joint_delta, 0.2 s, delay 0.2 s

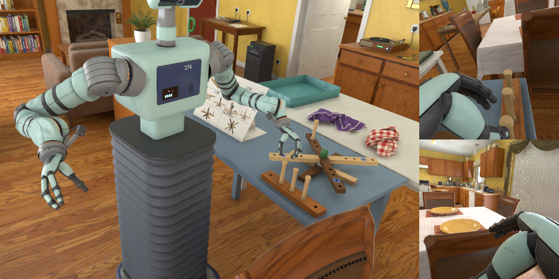R joints -47 37 41 144 47 -47 88, 271 -472 1112, 71 23 -66, 52 -81 28, 81, tips 13 -10 103, 18 89 104, 3 90 105. L joints -25 42 10 127 63 -60 58, 324 346 949, 19 -48 -86, -93 -36 0, 35, tips 12 -16 104, 20 -63 105, 6 -63 105. Torso joints 358. Base. Camera 932 -690 1606, -63 62 -47, 68 73 5

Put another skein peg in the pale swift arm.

L508459472462466528455501t500500500i500500499 B500500500
